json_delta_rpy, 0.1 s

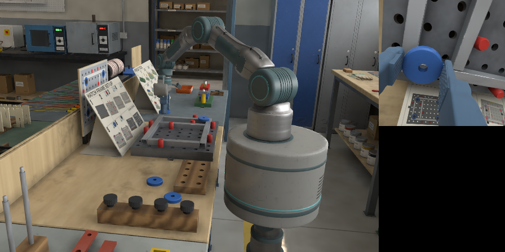R 636 -335 107, -4 13 -99, -29 95 13, 55. Base. Camera -217 1200 598, 40 -86 -31, -90 -43 2

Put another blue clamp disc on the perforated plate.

{"arm": {"grip": 0.52}}
